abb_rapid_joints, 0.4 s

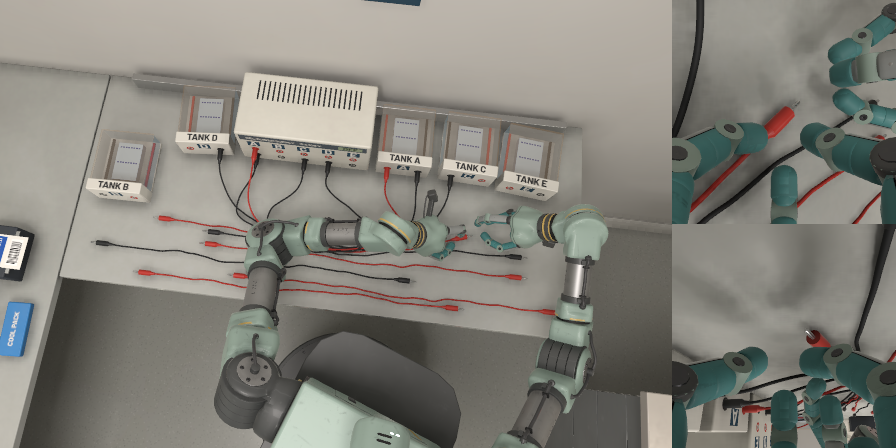R joints 57 17 -34 65 119 -119 -87, 590 -73 51, -10 64 -77, -91 25 32, 25, tips 0 -21 147, 17 10 146, -18 11 147. L joints 48 25 -55 113 70 -86 -138, 532 -10 48, 44 -54 -72, 46 -56 69, 25, tips 0 21 147, 18 -10 146, -18 -10 147. Torso joints 309. Base. Camera 161 107 1242, 22 11 -97, 46 -89 0
T_ROB_R: MoveAbsJ [57.4,17.0,-33.9,64.9,118.8,-118.8,-87.0], vmax, fine, tool0;
T_ROB_R: g_MoveTo 25.1;
T_ROB_R: Set_thumb [0.0,-20.5,146.7];
T_ROB_R: Set_index [17.4,9.9,146.1];
T_ROB_R: Set_middle [-18.2,10.7,147.0];
T_ROB_L: MoveAbsJ [48.4,25.2,-55.0,112.8,70.3,-85.8,-138.0], vmax, fine, tool0;
T_ROB_L: g_MoveTo 25.2;
T_ROB_L: Set_thumb [0.0,20.6,146.8];
T_ROB_L: Set_index [17.8,-10.3,146.2];
T_ROB_L: Set_middle [-17.9,-10.2,147.0];
Set_torso [308.9];
Set_base [0.0,0.0,0.0];

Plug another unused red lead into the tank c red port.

T_ROB_R: MoveAbsJ [55.3,14.9,-33.8,65.0,114.6,-115.8,-88.3], vmax, fine, tool0;
T_ROB_R: g_MoveTo 25.5;
T_ROB_R: Set_thumb [0.0,-21.0,146.8];
T_ROB_R: Set_index [18.2,10.4,146.1];
T_ROB_R: Set_middle [-18.1,10.7,147.0];
T_ROB_L: MoveAbsJ [47.0,22.9,-55.8,108.5,67.1,-82.5,-142.0], vmax, fine, tool0;
T_ROB_L: g_MoveTo 25.3;
T_ROB_L: Set_thumb [0.0,20.7,146.8];
T_ROB_L: Set_index [17.7,-10.4,146.6];
T_ROB_L: Set_middle [-18.7,-10.8,146.7];
